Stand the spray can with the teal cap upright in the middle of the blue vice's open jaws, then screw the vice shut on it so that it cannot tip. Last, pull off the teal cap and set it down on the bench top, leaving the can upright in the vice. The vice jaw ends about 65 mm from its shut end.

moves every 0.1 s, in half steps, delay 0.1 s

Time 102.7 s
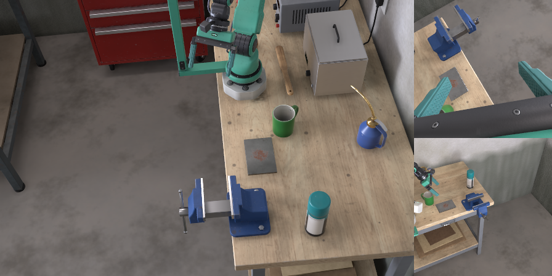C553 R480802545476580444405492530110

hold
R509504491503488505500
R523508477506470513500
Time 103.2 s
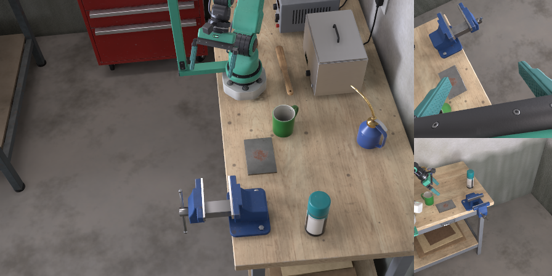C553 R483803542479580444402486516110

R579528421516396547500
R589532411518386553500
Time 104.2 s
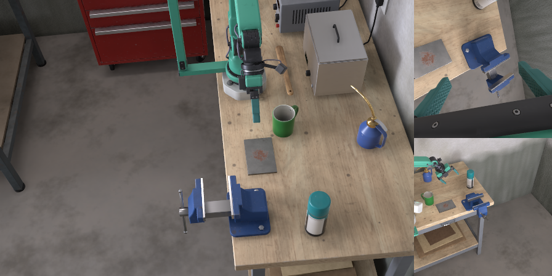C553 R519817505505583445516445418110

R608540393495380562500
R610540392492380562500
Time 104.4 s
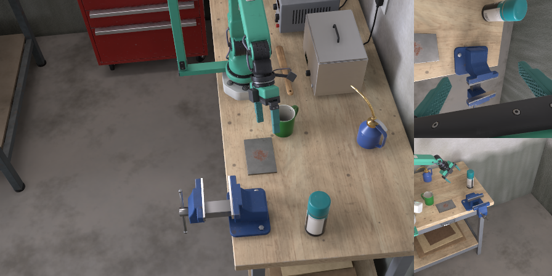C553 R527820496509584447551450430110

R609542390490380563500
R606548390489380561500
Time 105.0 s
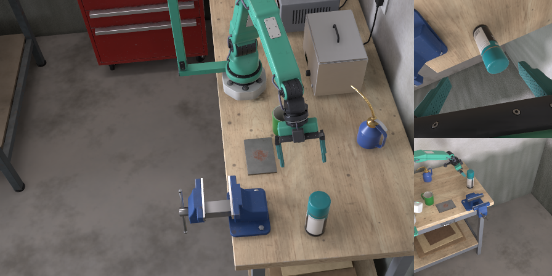C553 R550834471515586451599489510110

R526550457492456523500
R511530478
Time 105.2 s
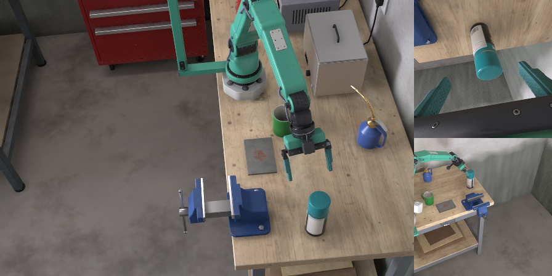C553 R552838467515586451597498526110

hold
hold
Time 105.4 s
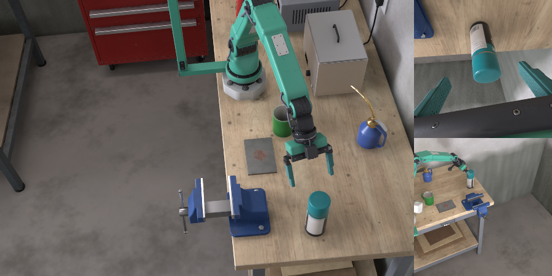C553 R553840466515586451596500529110

hold
R500504497500500500497
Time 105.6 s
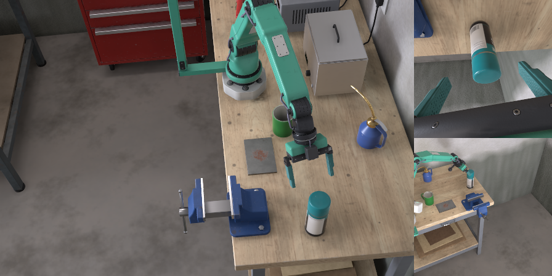C553 R553840466515586450596500529110

R504518488
R508536477500500500495
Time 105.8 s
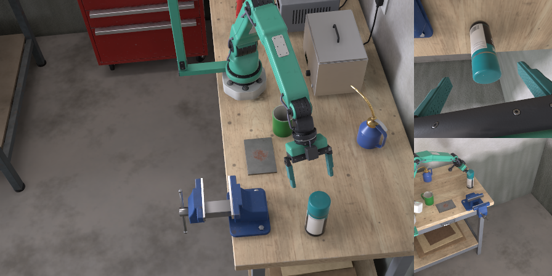C553 R553841465515586450596500529107

R512554465
R515568455500500500496
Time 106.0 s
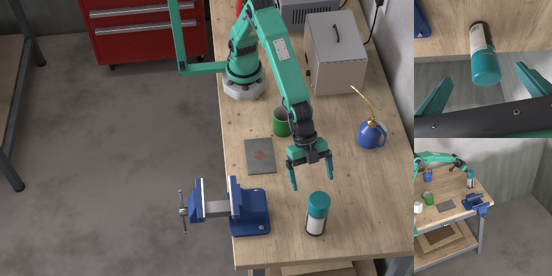C553 R554845463515586451596500529102

R514576451
R516578450500500500497
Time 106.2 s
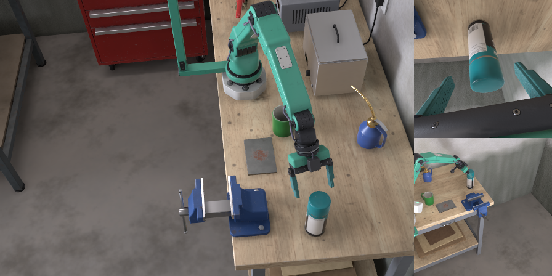C553 R555851459515586451596500529098

R514574454
R514564461
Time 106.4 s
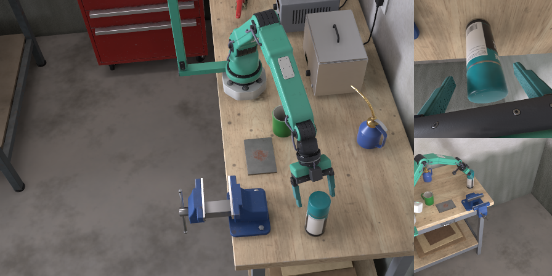C553 R557857455515586451596500529095

R509544472
R506526484
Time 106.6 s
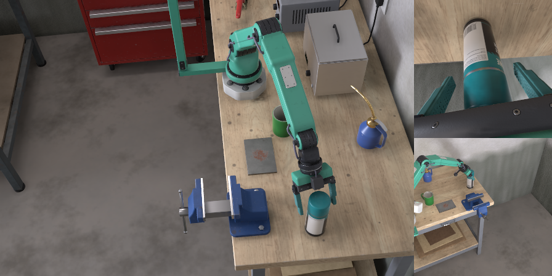C553 R558861452515586451596500529095

R501512492
hold
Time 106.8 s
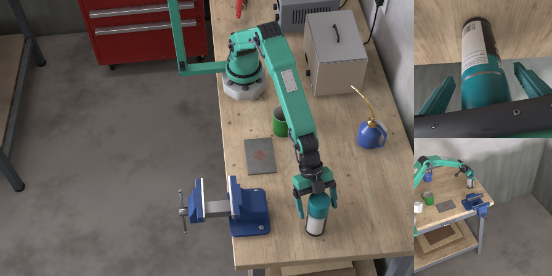C553 R558863451515586451596500529095

hold
R500500500500500500460
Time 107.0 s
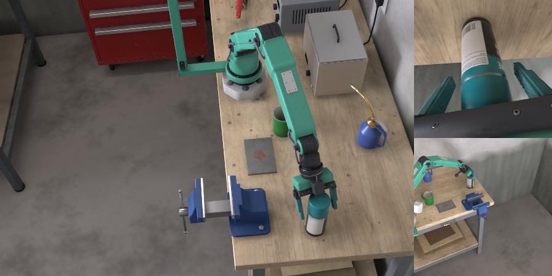C553 R558863451515586451596500529095

R500500500500500500460
R500500500500500500460
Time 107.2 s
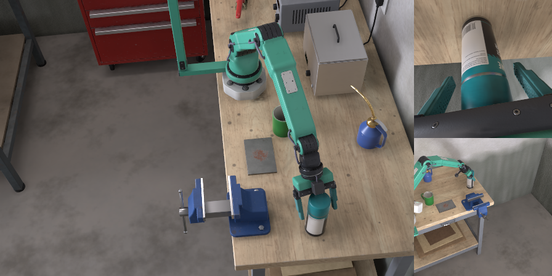C553 R558863451515586451596500529078

R500500500500500500472
R500500500
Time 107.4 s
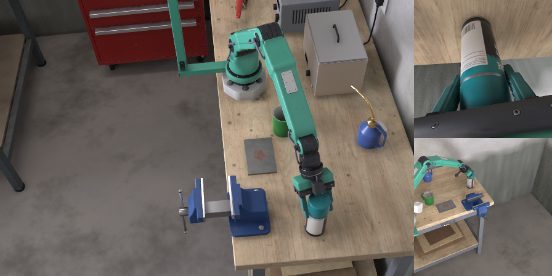C553 R558863451515586451596500529065

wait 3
R498478501
R496452501
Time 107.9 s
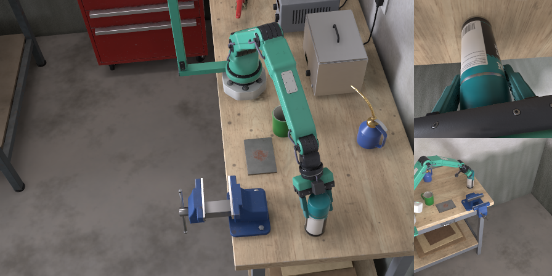C553 R558863451515586451596500529065

R493408500
R488376501
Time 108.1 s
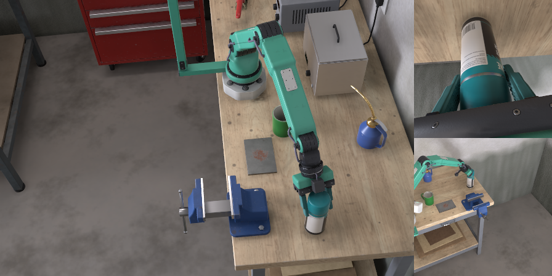C553 R557857451515586451596500529065

R476356504499504498500
R457352508500508500500
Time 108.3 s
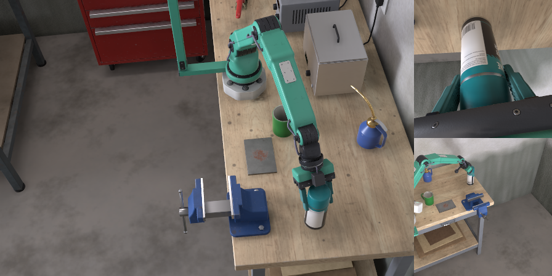C553 R556846451515586451596500529065

R426362513500512500500
R398380518500516500500
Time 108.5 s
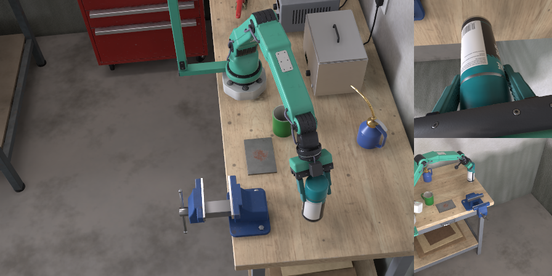C553 R551834452513586451597500526065

R368410524498522501500
R344442528500526500500
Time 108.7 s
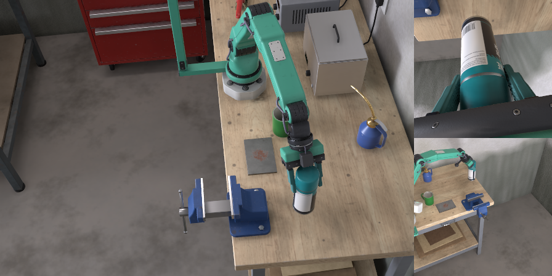C553 R542826454511586450598500521065

R329470531500530500500
R322488534500532500500
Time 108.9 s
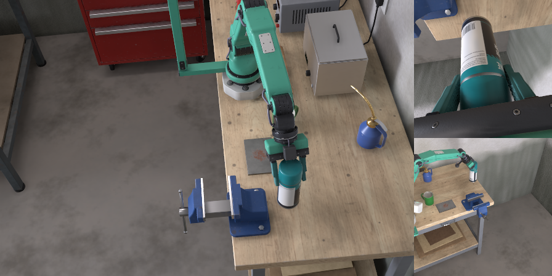C553 R528822456507586449599500513065

R317498535500534500500
R314502534500534500500
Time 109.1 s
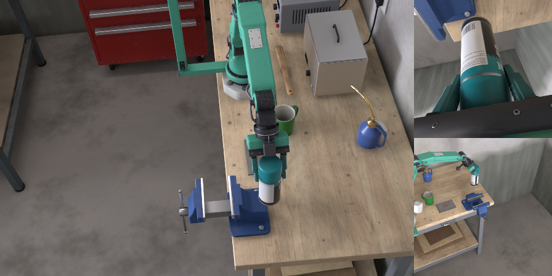C553 R514822459502586448600500504065

R319504534500534500500
R330508533500532500500
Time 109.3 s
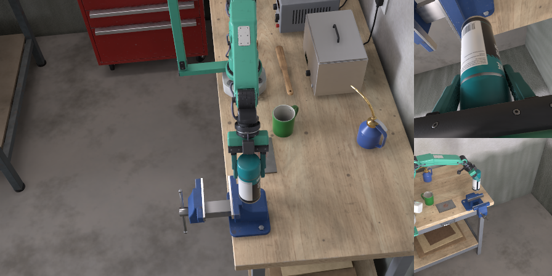C553 R499822461497586449600500494065

R369524526500526500500
R411536519500518500500
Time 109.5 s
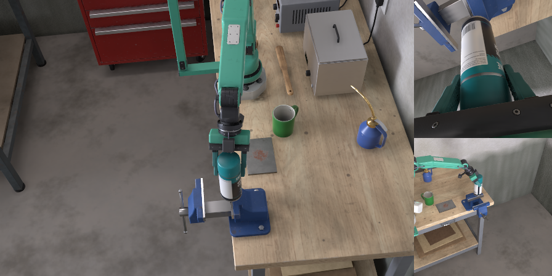C553 R487824464493586449599500486065

R451532510
hold
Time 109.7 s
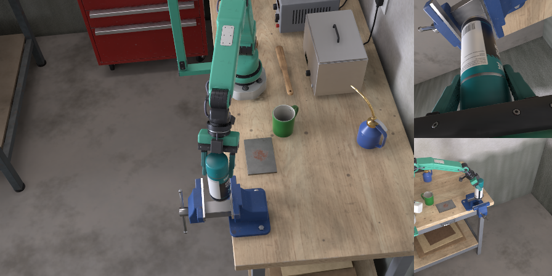C553 R482827465491586449598500482065

hold
hold
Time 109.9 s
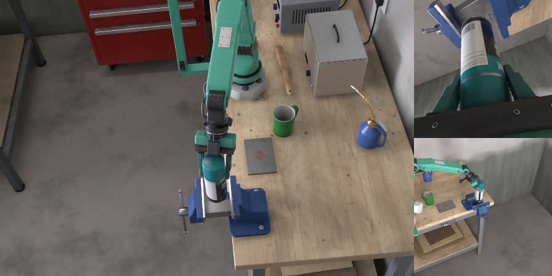C553 R481828465491586449598500482065

hold
hold
R500520500
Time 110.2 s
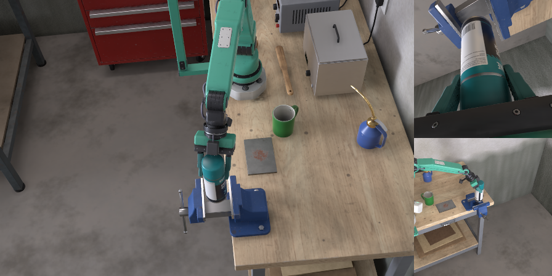C553 R481828465491586449598500482065

R500542503
R500566503
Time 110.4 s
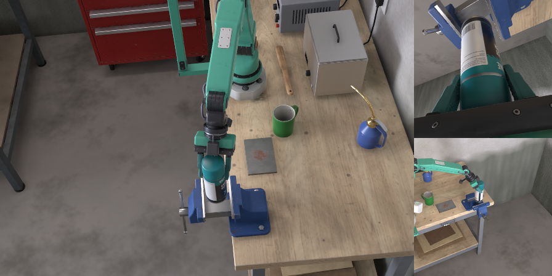C553 R481831465491586449598500482065

R500576503
R501578502
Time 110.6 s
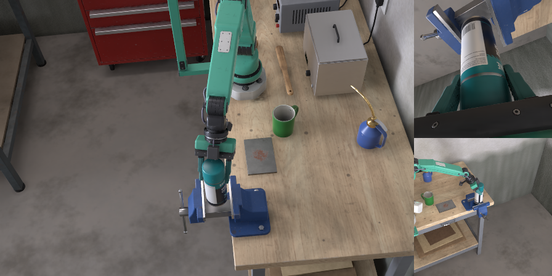C553 R481837465491586449598500482065

R501570502
R501552502
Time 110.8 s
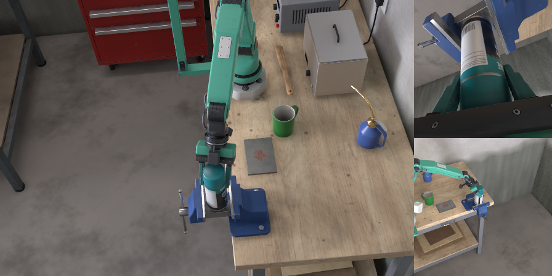C553 R481843465491586449598500482065

R500532500
hold
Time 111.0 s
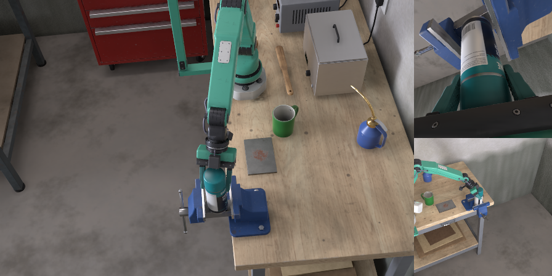C553 R481846465491586449598500482065

R500508500500500500535
hold
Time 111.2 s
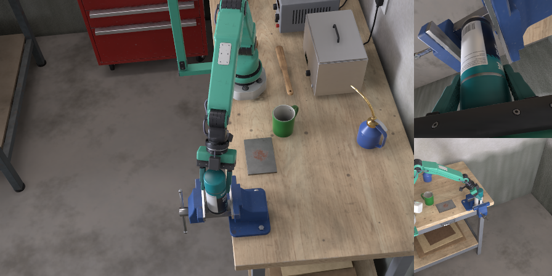C553 R481847465491586449598500482065

hold
hold
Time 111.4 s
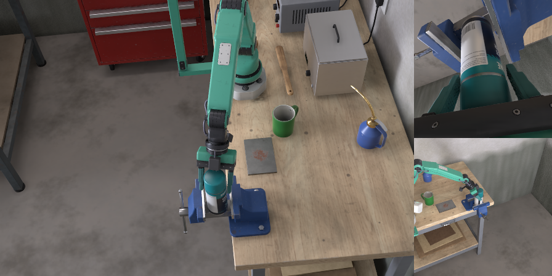C553 R481847465491586449598500482095

hold
hold
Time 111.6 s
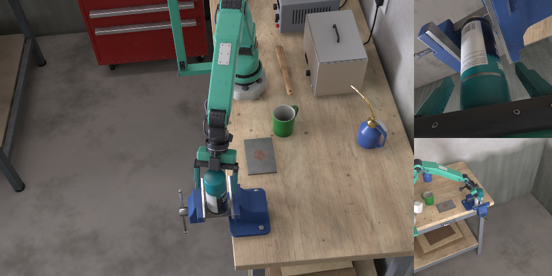C553 R481847465491586449598500482100

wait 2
R504496519
R508492543
R513482574
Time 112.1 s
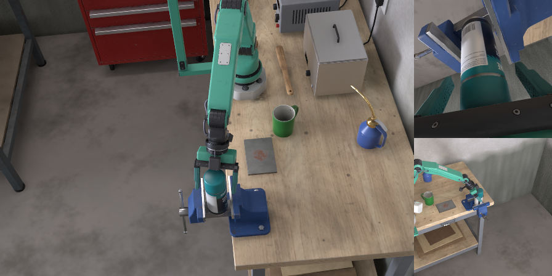C553 R481847467491586449598500482100

R512478597
R487478604499500506500
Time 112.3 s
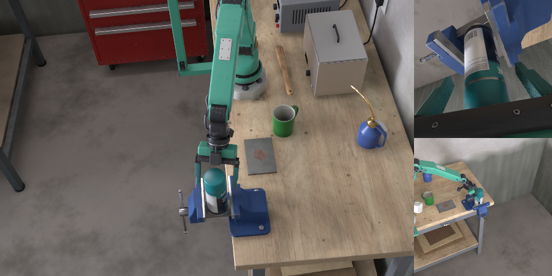C553 R482846473491586449598500482100

R452484599500498510500
R408496574503496518500
